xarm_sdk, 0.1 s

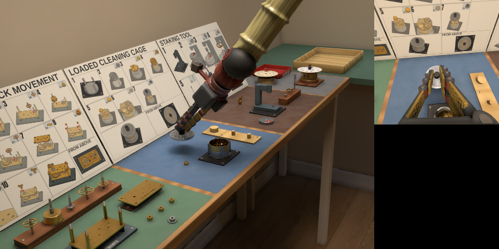R 809 135 86, 65 -20 -73, -29 -96 1, 17. Base. Camera 367 1272 562, 33 -87 -37, -94 -33 -5
arm.set_servo_cartesian([808.7, 134.9, 85.7, 179.5, -43.2, -16.4])
arm.set_gripper_position(107)
base.move(0.0, 0.0, 0.0)

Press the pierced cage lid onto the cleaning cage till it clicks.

arm.set_servo_cartesian([774.6, 138.0, 106.3, 179.4, -43.2, -10.3])
arm.set_gripper_position(59)
